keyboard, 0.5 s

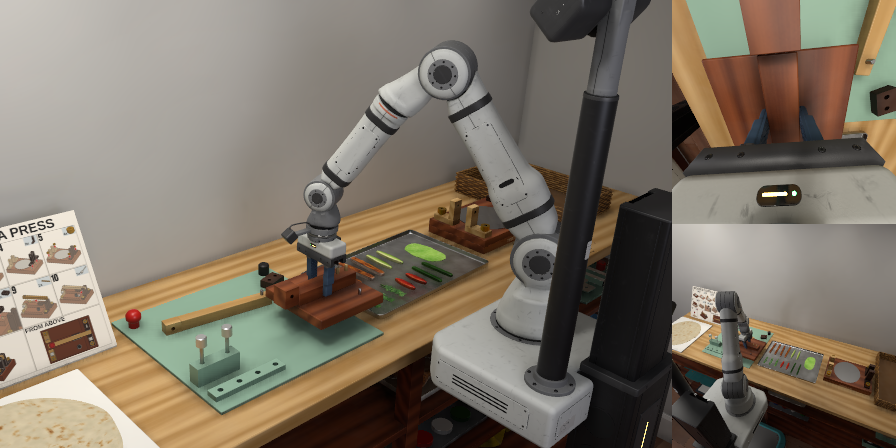R -6 793 1483, -1 100 0, -68 -1 73, 40. Base. Camera 890, 2 40 92, 100 -4 0

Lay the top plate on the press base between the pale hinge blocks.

> d86 r30 w101 x10
